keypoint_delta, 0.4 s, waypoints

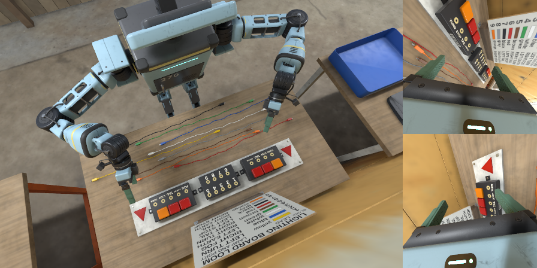R -279 802 33, 15 69 -71, -25 72 65, 110. L 303 827 325, -19 68 -71, -34 -73 -60, 110. Base. Camera 1885, 0 95 32, 100 0 0

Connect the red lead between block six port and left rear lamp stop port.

R529511508467560546493462471 L502508503550562540506464478 B499500500
